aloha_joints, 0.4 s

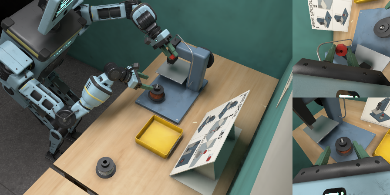R joints 86 5 -41 98 -148 76 15, 629 59 140, 63 56 -54, 66 -75 0, 70. L joints 129 33 -73 88 -122 75 131, 707 157 273, 77 -12 -63, -60 19 -78, 34. Torso joints 332. Base. Camera 1027 -905 1164, -26 62 -74, 90 43 4
[2.260, 0.569, -1.278, 1.540, -2.121, 1.314, 2.290, 0.31, 1.502, 0.086, -0.721, 1.718, -2.586, 1.320, 0.264, 0.64, 0.332, 0.000, 0.000, 0.000]

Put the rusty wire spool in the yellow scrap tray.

[2.260, 0.568, -1.277, 1.537, -2.119, 1.315, 2.288, 0.00, 1.497, 0.073, -0.731, 1.664, -2.595, 1.273, 0.246, 0.64, 0.332, 0.000, 0.000, 0.000]
